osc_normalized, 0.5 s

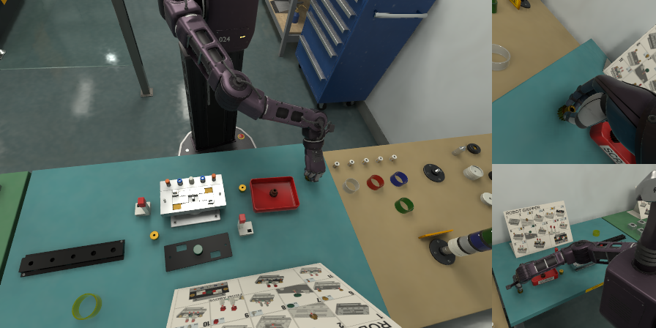R 564 145 30, 0 0 -100, 99 -10 0, 9, tips 13 29 104, 20 49 105, 5 51 105, -9 34 54, -18 33 49. Base. Camera 831 -291 749, -45 28 -85, 37 92 10

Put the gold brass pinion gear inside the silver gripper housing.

[-0.010, -0.144, 0.298, 0.000, 0.000, 0.000, 1.00, -0.007, -0.028, 0.015, 0.001, 0.004, -0.001, 0.000, -0.001, 0.004, 0.001, -0.001, -0.015, 0.002, 0.000, -0.022, 0.000, 0.000, 0.000]
